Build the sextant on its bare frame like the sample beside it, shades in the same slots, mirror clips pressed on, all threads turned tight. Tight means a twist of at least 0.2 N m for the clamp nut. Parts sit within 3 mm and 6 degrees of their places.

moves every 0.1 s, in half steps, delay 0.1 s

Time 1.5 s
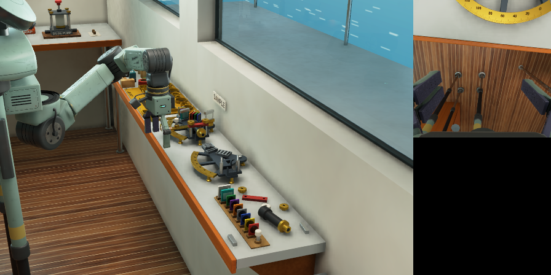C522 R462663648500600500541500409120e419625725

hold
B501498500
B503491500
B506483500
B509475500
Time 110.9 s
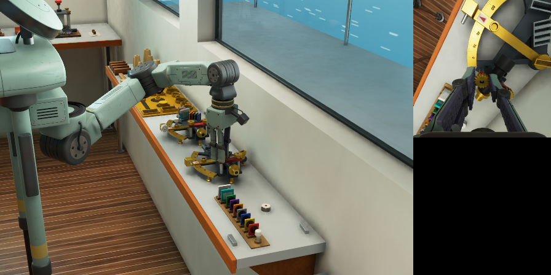C522 R509668634500600501569500572023e449631698

R499500497499616502500e499494497
R499500497499614502500
R499500497499616502500e498496499
R499500497499614502500
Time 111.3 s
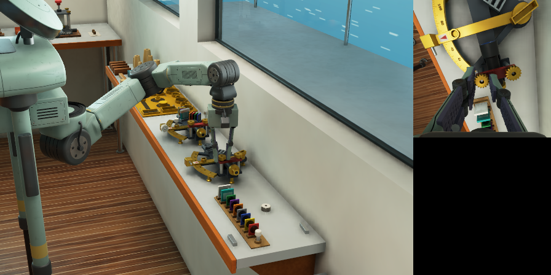C522 R509668634500600500600500496023e450632698

R499500497500614500500e496490499
R498500499500618500500
R498500499500614500500e500498500
R498498499499614502500e500500500
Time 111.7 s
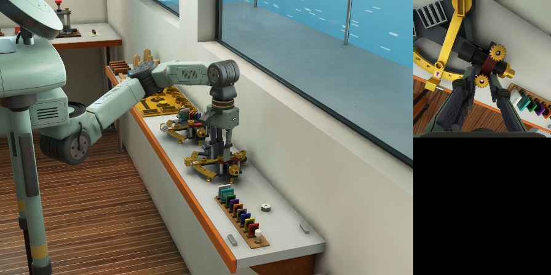C522 R509668634500600500564500423023e449631698

R498498499499614502500e497490498
R498498499500616500500e498496499
R498498499500600500510
R498498499500524500508
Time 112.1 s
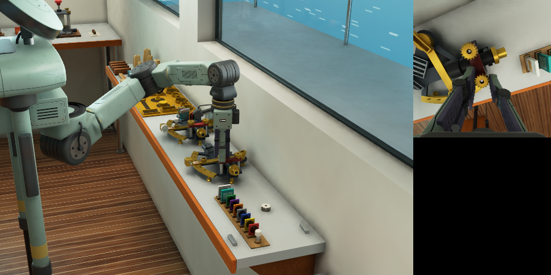C522 R509668634500600500488500401023e449630698

R500500500500438500500
R500500500500394500500
R500500500500386500500e480456494
R500500500500386500500
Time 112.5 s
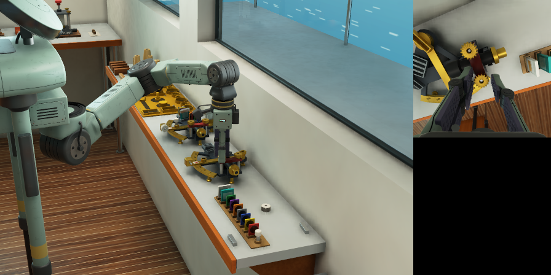C522 R509668634500600500509500400031e448628698

R500498500500384500500e491480496
R500498500500386500500e496492499
R500500500500386500500e501504503
R500500500500384500500
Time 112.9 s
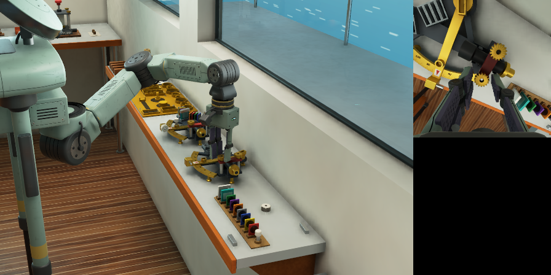C522 R509668634500600500580500439031e445622696

R500502500500386500500e499502502
R500500500500386500500e501506503
R500500500500388500500e503510502
R500500500500386500500e497498501
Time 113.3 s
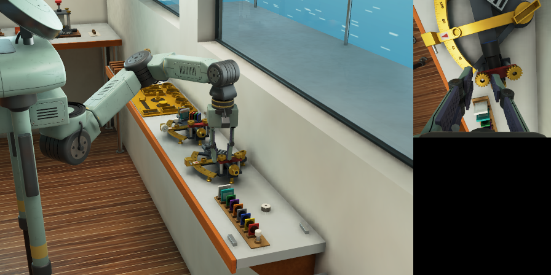C522 R509668634500600500598500519031e445622697

R500500500500386500500e499500502
R500500500500384500500e497496501
R500500500500384500500e503502499
R500500500500384500500e498496499
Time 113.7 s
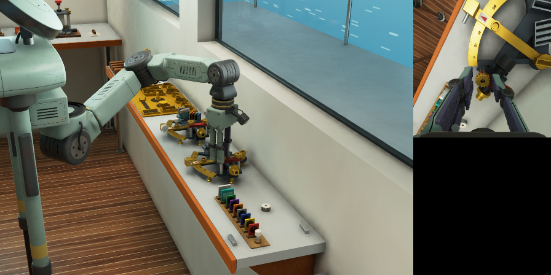C522 R509668634500600500553500585031e445622697

R500500500500386500500e500500500
R499500502500386500500e502506501
R500500500500384500500e502504501
R500500500500384500500e501498498
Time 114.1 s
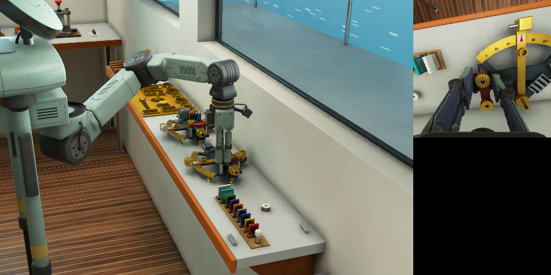C522 R509668634500600500472500596031e445623697

R500500500502384501500e499494497
R500500500500384500500e501500498
R500500500500384500500e498496499
R500500500500384500500e495488497
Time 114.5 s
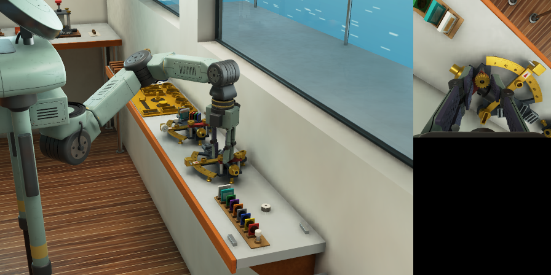C522 R509668634500600500410500544031e445622697

R500500500500392500500e498496499
R500500500500432500500
hold
hold
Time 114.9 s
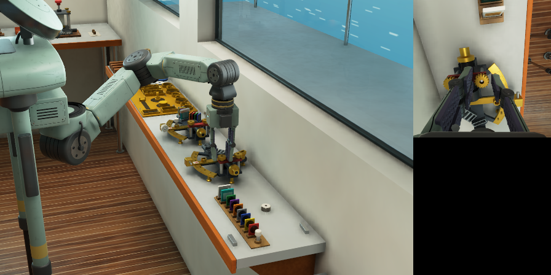C522 R509668634500600500403500475031e445621696

R500500500500500500500
hold
R500500500500508500469
R500500500500546500500e511522505
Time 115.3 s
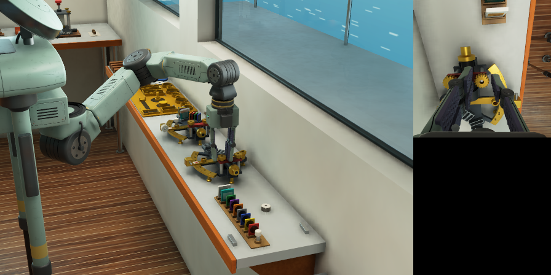C522 R509668634500600500404500474031e445621696

R500500500500588500500
R500500500500610500500
R500500500500616500500
R501500498500614500500
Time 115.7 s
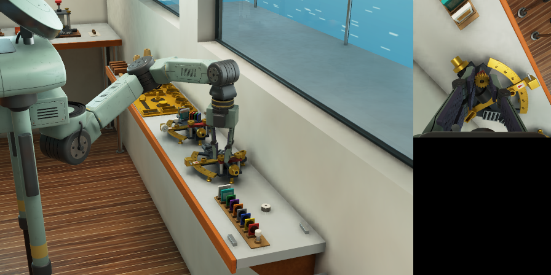C522 R509668634500600500406500535023e447627698

R501500498500614500500e507514500
R501500498500616500500e502506501
R498500499500468500500e500500500
R500500500
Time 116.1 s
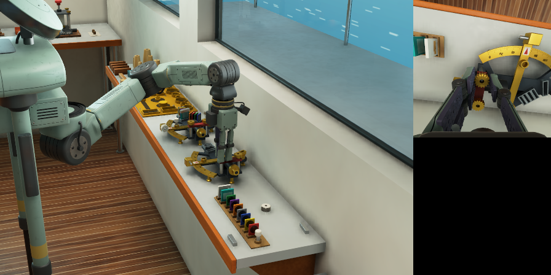C522 R509668634500600501456499590024e449631698

hold
R500500500500486500500
hold
R500500500500516500500
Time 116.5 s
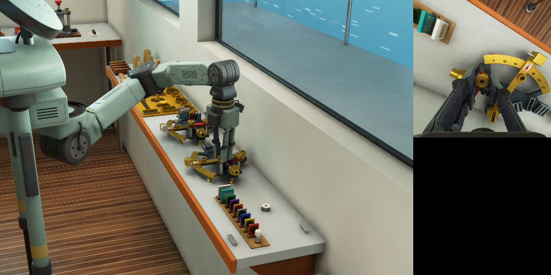C522 R509668634500600500426500567023e449631698

R500500500500558500500e497494501
R500500500500596500500
R498500499500612500500e500502500
R500500500500598500500e496494499
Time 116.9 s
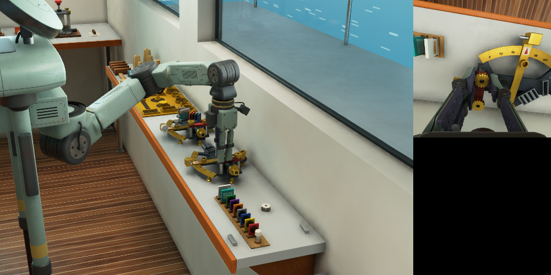C522 R509668634500600501465499594024e449631698

R500500500499554502500
hold
R500500500500504500500
hold
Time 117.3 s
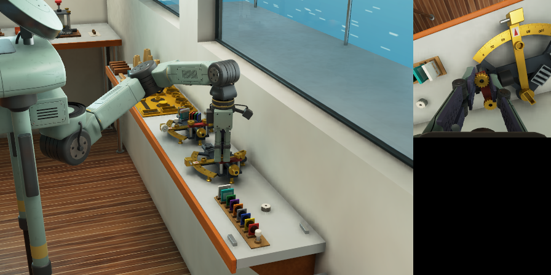C522 R509668634500600500498500600023e449630698

R500500500500500500510
R500500500500500500508
hold
hold
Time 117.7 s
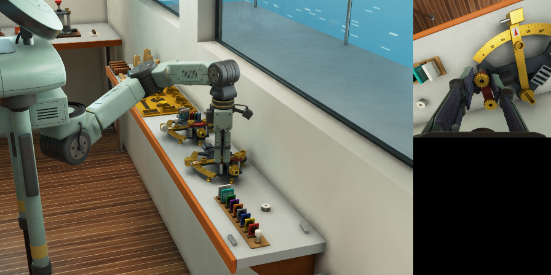C522 R509668634500600500498500600031e449630698

R500494500
R500482500
R498472499
R498472499
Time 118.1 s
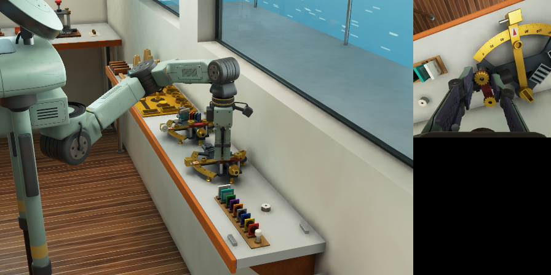C522 R509666634500600500498500600031e449629697

R500478500500502500500
R502488497500504500500
R502498490500512500481
R505502475500530500500
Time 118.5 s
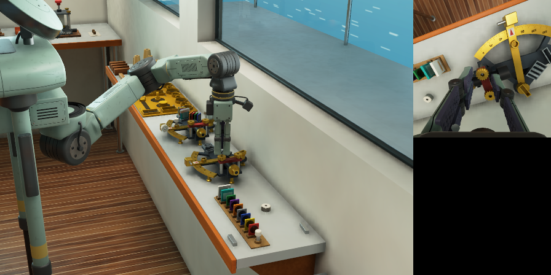C522 R509662634500600500500500600031e449627696

R508504460500550500500
R514506441500572500500
R516510428500588500500e542496456
R517514422500596500500e544494450
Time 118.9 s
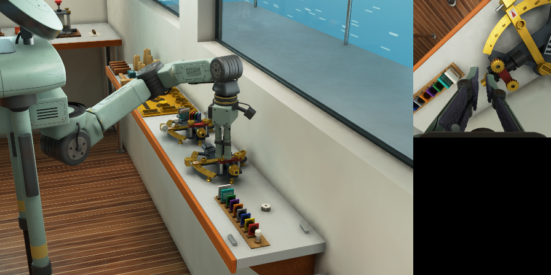C522 R511663624500600500541500591012e455629692

R517514422500598500500
R519518420500600500500
R519518420500600500500e539500444
R517516422498600499500e534496443
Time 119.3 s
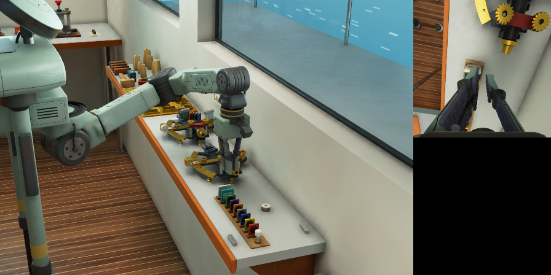C522 R515666607500600501591500542012e466631680

R516514421498600499500
R517518419498600499500
R519518420500600500500e533510435
R517516419500600500500e525498432
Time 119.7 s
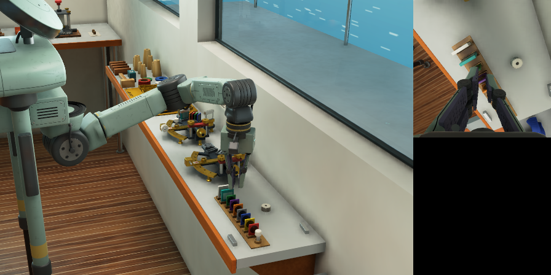C522 R518670591500600500596500471012e473632667

R517514422498598499500e524502434
R517514427498594499500
R514514437500582500500
R510510451500560500500
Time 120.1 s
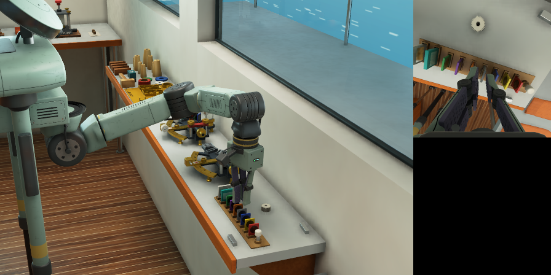C522 R522673575500600500555501417012e479633653

R507504469498540499500
R503502485498520499500
hold
R500500500
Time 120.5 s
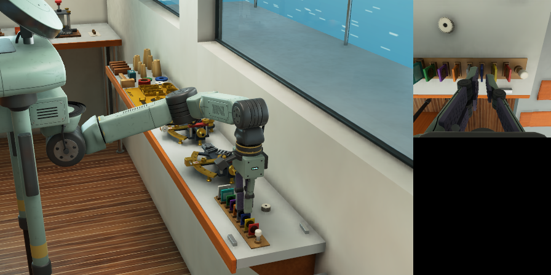C522 R523674569500600500532500405012e481635646

hold
hold
R501510503
R501522503
R501530503
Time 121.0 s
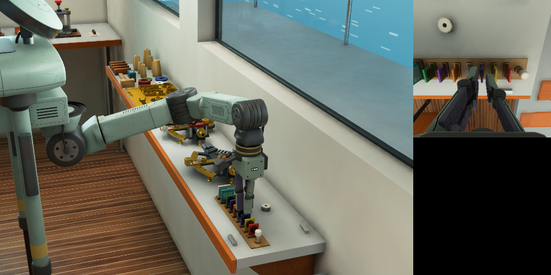C522 R523675569500600500532500405012e481635646

R500528500
R500518500
R500508500
R500502500
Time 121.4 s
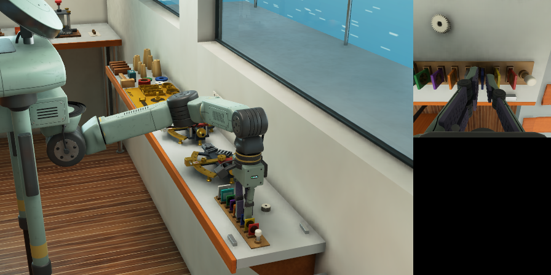C522 R523680569500600500533500405012e482638647

R500502500500502500488
hold
hold
hold
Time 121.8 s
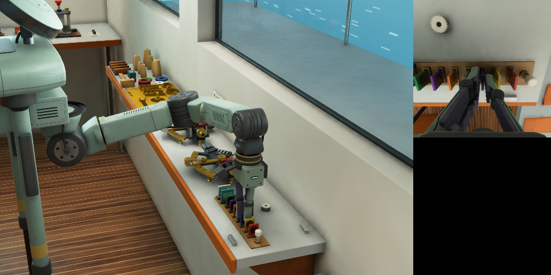C522 R523680569500600500532500405005e482638647

hold
hold
hold
hold
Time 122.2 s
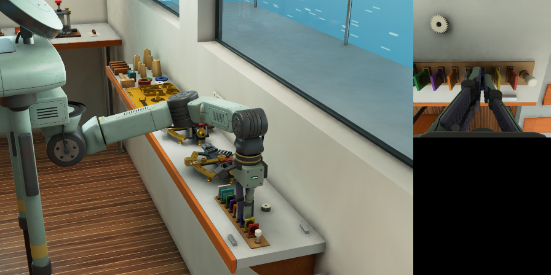C522 R523680569500600500532500405003e482638647

R500488500
R500474500
R498452499
R499436504500498500500
R498426523500494500500
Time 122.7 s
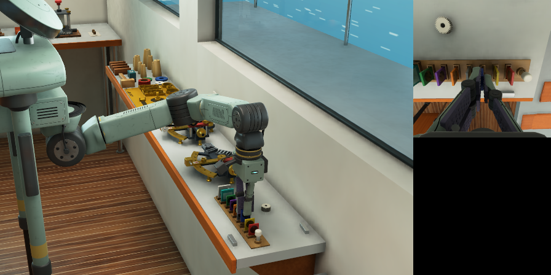C522 R523675569500600500532500405003e481636646

R497428547500490500500
R494442579500482500500
R490460602500476500500
R490480620500472500500
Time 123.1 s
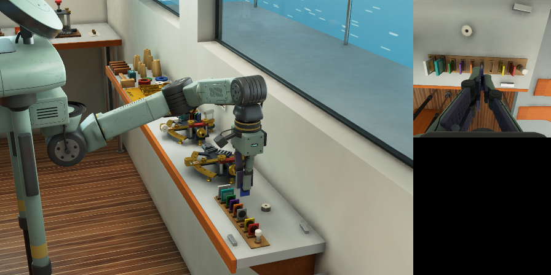C522 R522661578500600500539500408003e478629652

R490492630502470501500
R489500631501470503500
R489502631501470503500e441496595
R488500630502470501500e430480588
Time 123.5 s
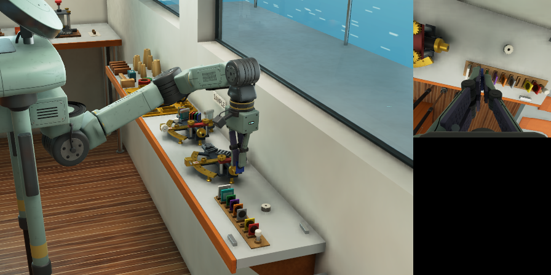C522 R520658605501600500558499418003e469628673

R488500633502468501500e427484581
R488500633500468500500e432498574
R489500631500470500500
R489500631502470501500
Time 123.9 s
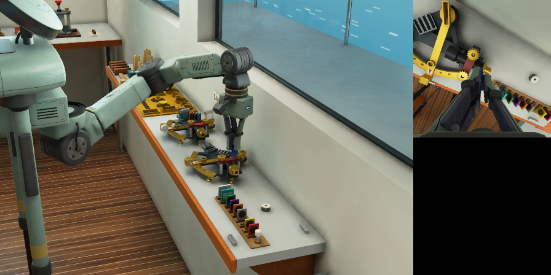C522 R518658633501600499575499434003e454626691

R489502624502470501500
R491514608502474501500
R494528583502480501500
R496544551502488501500
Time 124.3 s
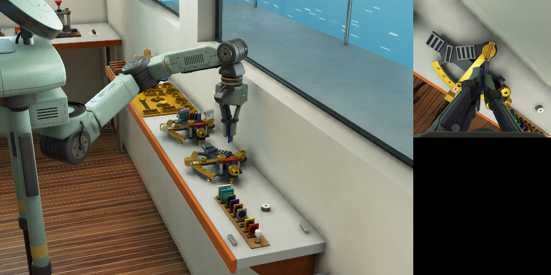C522 R516659659500600500587500451003e442628702

R497554525e480514518
R499546509e483500510
R501530503e488492504
R500514500e494494501
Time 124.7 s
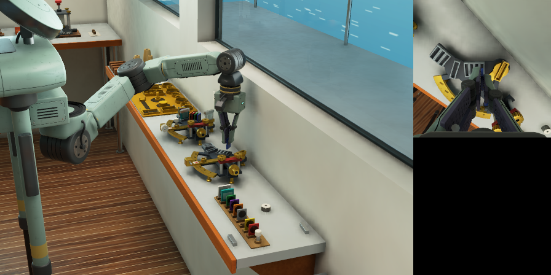C522 R515669666500600500590500455003e437631706

hold
hold
hold
R500502500500498500500
R500506500
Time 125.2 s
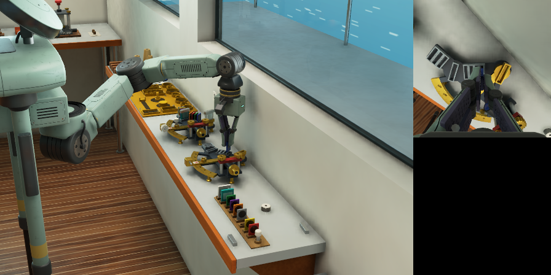C522 R515671666500600500589500455003e437630706

R499510502
R500512500
R500512500
R500510500
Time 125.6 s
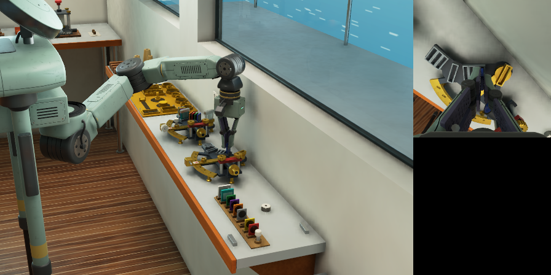C522 R515672666500600500590500456003e436631706

R500510500
R500512500500500500500
R500510500
R500500500
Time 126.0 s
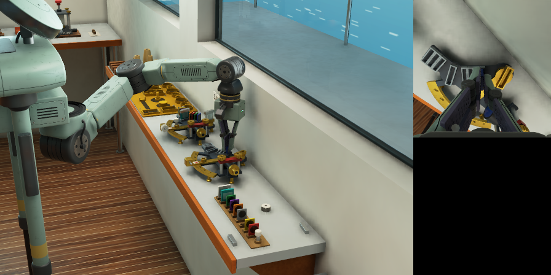C522 R515675666500600501590500456003e436632707

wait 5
R500500500500500500510
R500500500500500500506
hold
hold
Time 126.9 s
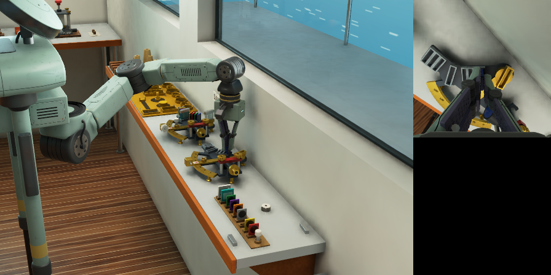C522 R515675666500600501590500456003e436632707

hold
hold
hold
R500490500
R500476500
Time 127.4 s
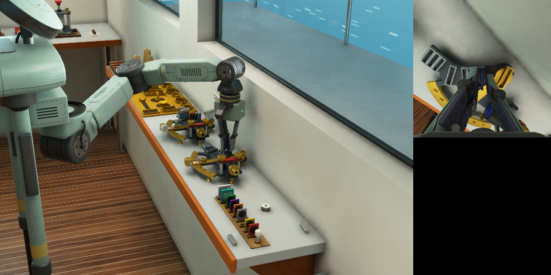C522 R515675666500600501590500456012e436632707

R500460500
R498446499
R500454493
R500474486500504500500
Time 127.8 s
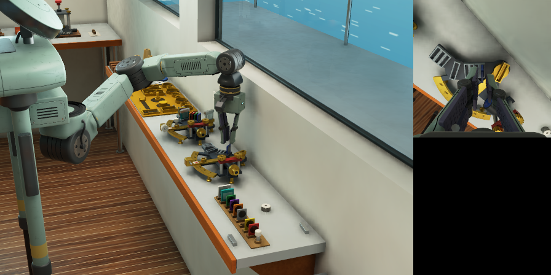C522 R515667666500600500590500456012e437628705

R502492462500510500500
R503498436500518500500
R506500404500526500500
R506500382500530500500
